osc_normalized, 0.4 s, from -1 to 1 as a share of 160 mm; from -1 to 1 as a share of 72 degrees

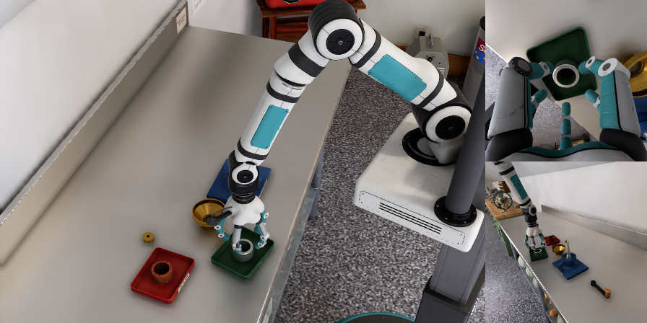R 421 286 76, 0 -1 -100, 27 -96 0, 74, tips 0 -45 146, 43 -14 146, 27 36 147, -26 37 146, -43 -14 147. Base. Camera -194 1241 1335, 41 -63 -66, -84 -55 0

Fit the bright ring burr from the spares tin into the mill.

[0.002, 0.008, -0.226, 0.000, 0.000, 0.000, 0.06, 0.000, 0.000, 0.000, 0.000, 0.000, 0.000, 0.000, 0.000, 0.000, 0.000, 0.000, 0.000, 0.000, 0.000, 0.000, 0.000, 0.000, 0.000]
